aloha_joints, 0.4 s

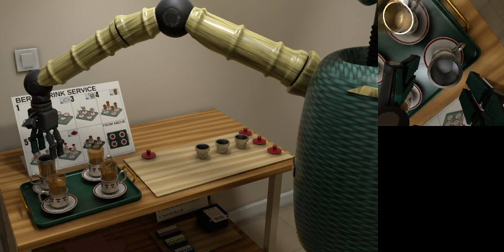R joints 117 1 5 58 -6 -59 -65, 983 -194 161, 1 0 -100, 94 -35 1, 74. Torso joints 635. Base. Camera 269 997 809, 18 -90 -39, -98 -19 0
[2.044, 0.012, 0.088, 1.012, -0.102, -1.027, -1.135, 0.66, 0.635, 0.000, 0.000, 0.000]

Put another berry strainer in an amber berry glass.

[2.196, 0.073, 0.067, 1.274, -0.126, -0.921, -1.161, 0.66, 0.635, 0.000, 0.000, 0.000]
